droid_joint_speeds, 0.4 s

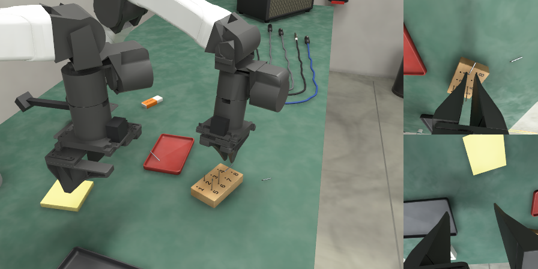R joints 52 32 65 84 92 46, 270 13 114, 2 -3 -100, -10 99 -3, 75. L joints 11 35 74 71 79 -85, 471 228 50, -4 -19 -98, 99 -11 -2, 13. Camera 632 -357 523, -29 77 -57, 93 36 1

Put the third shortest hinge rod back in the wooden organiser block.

[0.00, 0.00, 0.00, 0.00, 0.00, 0.00, 0.00, 0.03, 0.09, -0.15, 0.02, 0.12, 0.73, 0.83]
